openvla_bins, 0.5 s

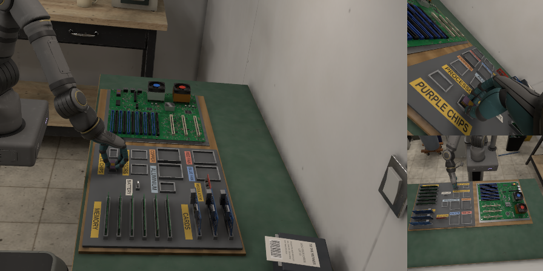R -246 77 1341, -12 84 53, 99 4 15, 11, tips 13 27 105, 20 50 106, 5 51 106. Base. Camera 798, 13 -86 -49

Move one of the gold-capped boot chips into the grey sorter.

128 128 128 128 128 128 45 127 119 130 129 133 130 128 133 129 128 128 128
